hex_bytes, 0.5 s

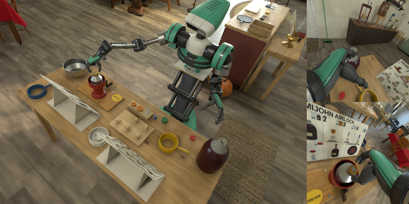R -353 919 1102, 0 100 -1, -99 0 -16, 46, tips 15 16 125, 24 77 125, 6 77 125, -10 41 65, -22 39 58. L 402 842 672, -59 59 -55, -68 0 73, 96, tips 15 12 123, 21 -106 124, 4 -106 125, -13 -107 122, -28 -104 102. Base. Camera 1182, 7 74 67, 100 -9 0

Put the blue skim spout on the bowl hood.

4DA6778796ECAC3A81B7C80182D7FF7FE7C08028017B380180E8007FD800800800800800800800800800000800800800800800800800800800800800800800800800800800800
